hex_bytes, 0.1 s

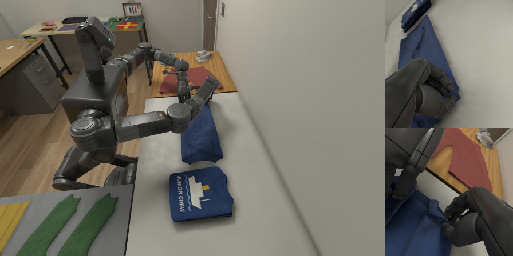R 62 692 902, 0 100 2, -8 -2 100, 4, tips 15 41 122, 21 59 125, 4 60 125, -12 56 122, -28 59 110. L -81 692 894, 0 100 -3, -7 3 100, 3, tips 15 -41 122, 21 -58 125, 4 -59 124, -12 -56 122, -28 -57 109. Base. Camera 709, -1 72 70, 100 2 0

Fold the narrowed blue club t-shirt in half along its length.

800800800800800800FFF800800800800800800800800800800800800800800800800800800800800800FFF800800800800800800800800800800800800800800800800800800
